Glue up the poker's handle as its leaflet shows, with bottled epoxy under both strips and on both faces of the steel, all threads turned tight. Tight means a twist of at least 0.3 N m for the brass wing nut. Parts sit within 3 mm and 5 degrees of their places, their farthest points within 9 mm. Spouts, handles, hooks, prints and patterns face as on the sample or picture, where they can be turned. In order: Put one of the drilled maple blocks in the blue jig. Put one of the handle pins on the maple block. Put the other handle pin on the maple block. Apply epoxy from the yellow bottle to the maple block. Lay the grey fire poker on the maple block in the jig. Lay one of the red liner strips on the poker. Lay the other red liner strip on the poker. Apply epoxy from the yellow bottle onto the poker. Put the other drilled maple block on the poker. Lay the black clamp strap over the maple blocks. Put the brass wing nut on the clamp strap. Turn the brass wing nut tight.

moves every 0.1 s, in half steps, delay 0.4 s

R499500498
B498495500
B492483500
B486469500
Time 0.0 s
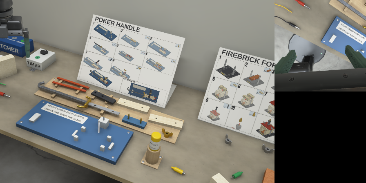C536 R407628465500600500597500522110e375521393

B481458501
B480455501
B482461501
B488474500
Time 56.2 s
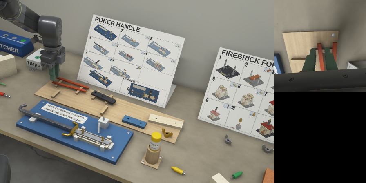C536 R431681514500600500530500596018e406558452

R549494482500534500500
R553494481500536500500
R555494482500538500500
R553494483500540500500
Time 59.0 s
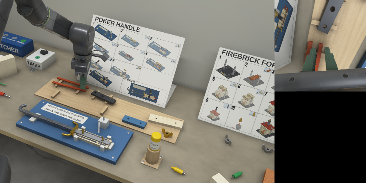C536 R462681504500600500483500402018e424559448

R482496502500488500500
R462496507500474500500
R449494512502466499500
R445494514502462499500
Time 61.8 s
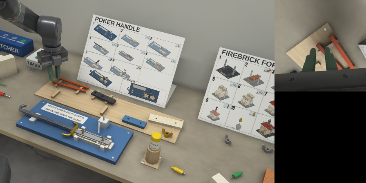C536 R430681514500600500567500574018e406558452

hold
hold
R519498493500512500500
R536496487500526500500
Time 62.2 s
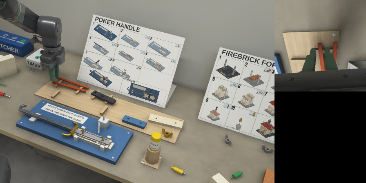C536 R430681514500600500529500596018e406558452

R549494482501534502500
R553494481500536500500
R555494482500538500500
R555494482500540500500
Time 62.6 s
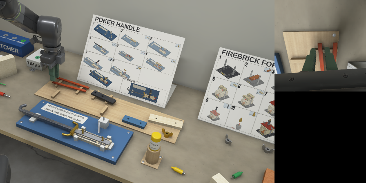C536 R433681514500600500535500594018e408557452

R555494482500540500500
R554494480500538500500
R554498480500538500500
R553500481500538500500
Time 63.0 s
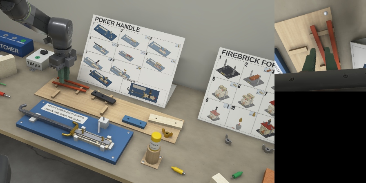C536 R444680510500600500559500581018e415557450

R545504483499532498500
R532508488499528498500
R517506494500542500500
R506502498500562500500
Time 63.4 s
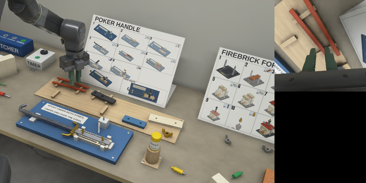C536 R456679506499600500580500561018e421557448

R499498498500580500500
R497498497500592500500
R499498496500600500500
R499498498500602500500
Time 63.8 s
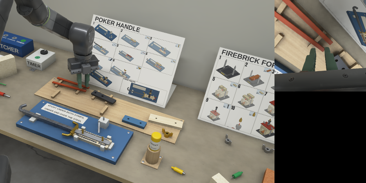C536 R462681504499600500594501535018e424559448

R499498498500602500500
R499498498500600500500
R499498498500600500500
R499498498500602500500
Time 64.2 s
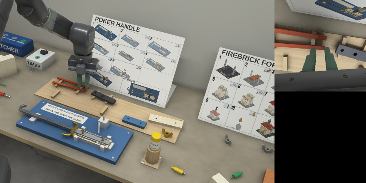C536 R462681504500600500595500468018e424559448

R497498499500602500500
R497498499500600500500
R499498498500588500500
R499498498500572500500
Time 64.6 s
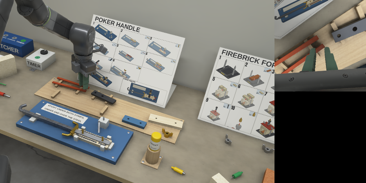C536 R462681504500600500549500413018e424559448

R499498496500544500500
hold
hold
hold
